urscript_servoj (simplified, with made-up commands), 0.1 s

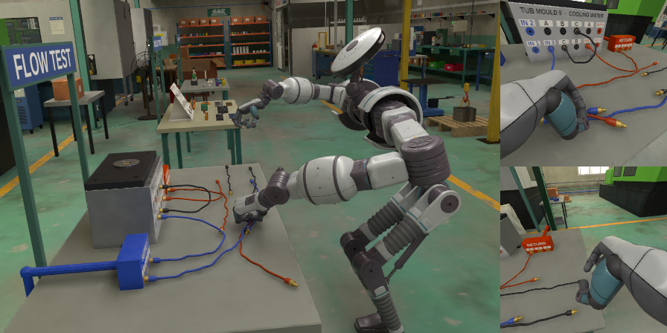R joints 141 100 -97 132 -105 54 -106, 600 -405 199, 23 50 -84, 91 -42 0, 10, tips 24 37 133, 26 80 135, 9 54 93. L joints 114 83 -96 115 -76 30 -160, 644 319 11, -11 -56 -82, -98 18 1, 0, tips 24 -47 134, 28 -66 137, 9 -54 93. Torso joints 316. Base. Camera 756 1872 667, -7 -96 -28, -99 9 -5
right: servoj([2.4655, 1.7370, -1.6980, 2.3015, -1.8364, 0.9498, -1.8556])
right: rq_move(234)
right: set_thumb([0.024, 0.037, 0.133])
right: set_index([0.026, 0.080, 0.135])
right: set_middle([0.009, 0.054, 0.093])
left: servoj([1.9857, 1.4541, -1.6818, 2.0104, -1.3324, 0.5150, -2.7957])
left: rq_move(255)
left: set_thumb([0.024, -0.047, 0.134])
left: set_index([0.028, -0.066, 0.137])
left: set_middle([0.009, -0.054, 0.093])
set_torso([0.316])
set_base([0.000, 0.000, 0.0000])

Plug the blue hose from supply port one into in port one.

right: rq_move(233)
right: set_index([0.026, 0.079, 0.135])
right: set_middle([0.009, 0.055, 0.094])
left: set_thumb([0.026, -0.060, 0.127])
left: set_index([0.030, -0.053, 0.128])
left: set_middle([0.009, -0.054, 0.089])
set_base([0.000, 0.000, -0.0001])
